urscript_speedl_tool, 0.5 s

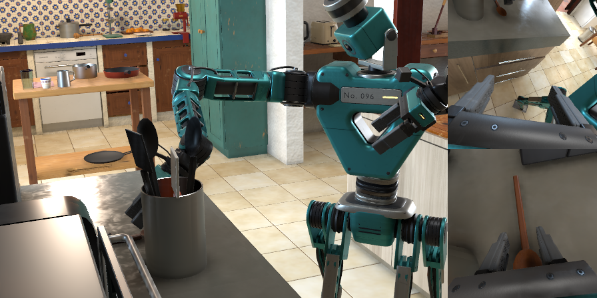R -216 521 1287, -67 69 -27, -37 0 93, 48. L 330 358 1311, -70 65 30, 20 -22 95, 94. Camera 575, -1 28 96, 100 4 0

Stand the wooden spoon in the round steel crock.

speedl(in_tool([-0.034, 0.000, 0.055, 0.00, 0.00, 0.00]), a=5) # right
rq_move(124) # right
speedl(in_tool([0.000, 0.000, 0.000, 0.00, 0.00, 0.00]), a=5) # left
rq_move(0) # left
